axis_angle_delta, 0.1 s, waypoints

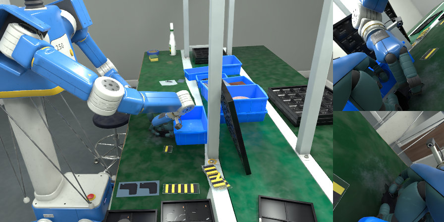R 503 -55 692, 5 22 -97, -96 28 2, 15, tips 17 26 106, 18 67 107, 6 44 63. L 509 -22 719, 43 -23 -87, -81 32 -48, 18, tips 17 -24 106, 17 -70 108, 7 -44 74. Base. Camera 607 -1076 1345, -7 89 -46, 100 5 -5

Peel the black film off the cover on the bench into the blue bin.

right position: -0.1 -0.1 -0.8; rotation: 0.22 0.17 0.96 1.1; gripper: 0.0; thumb: 0.1 1.0 -0.3; index: 0.2 -1.1 -0.4; middle: 0.0 0.0 0.0
left position: 0.0 0.1 -0.2; rotation: 0.13 0.98 0.18 0.2; gripper: 1.8; thumb: 0.0 0.0 0.0; index: 0.0 0.0 0.0
base: 0.0 0.0 0.0
